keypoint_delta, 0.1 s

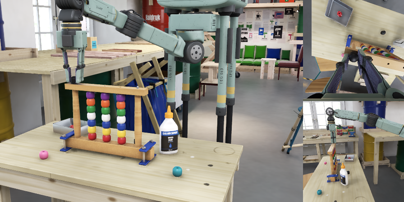R -254 163 1058, 0 100 0, 99 0 -14, 24. Camera 414, 0 23 97, 100 0 0

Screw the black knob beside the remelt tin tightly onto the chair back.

R500500500490500501510500499
